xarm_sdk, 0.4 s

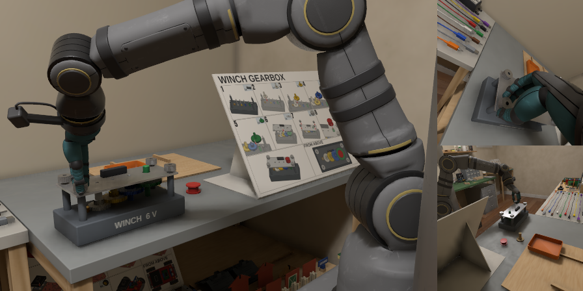R 447 268 99, -1 0 -100, 91 -42 -1, 19, tips 12 23 105, 20 54 105, 5 55 105. Base. Camera -160 508 290, 73 -65 -20, -67 -75 -1
arm.set_servo_cartesian([446.8, 267.8, 99.5, -179.5, 0.0, 65.5])
arm.set_gripper_position(204)
arm.move_thumb(12.4, 22.5, 104.8)
arm.move_index(19.7, 54.3, 104.9)
arm.move_middle(5.0, 54.5, 105.3)
base.move(0.0, 0.0, 0.0)

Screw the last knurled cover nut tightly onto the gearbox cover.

arm.set_servo_cartesian([445.6, 267.0, 99.9, -179.6, 0.2, 120.4])
arm.set_gripper_position(281)
arm.move_thumb(12.4, 19.4, 104.2)
arm.move_index(19.7, 58.4, 105.0)
arm.move_middle(5.0, 59.1, 105.4)
base.move(0.0, 0.1, 0.0)
